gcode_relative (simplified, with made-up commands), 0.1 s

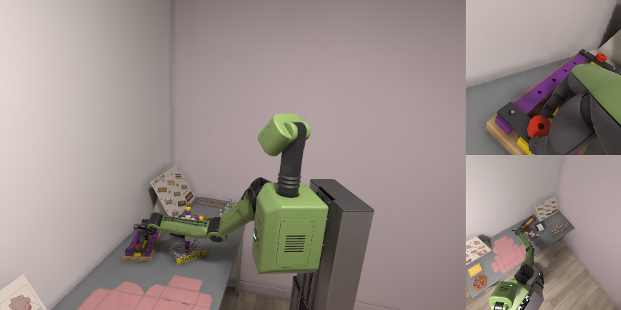R 586 -515 71, 28 5 -96, 27 -96 3, 13, tips 15 28 125, 16 67 125, 6 45 63, -10 43 56. Base. Camera 320 745 895, -13 -96 -26, -99 12 6

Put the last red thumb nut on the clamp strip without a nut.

G91 G1 X0.0 Y0.0 Z0.0 A0.0 B0.0 C0.0 S16.1
M100 (thumb) -0.1 -1.5 0.0
M100 (index) -0.1 1.4 0.0
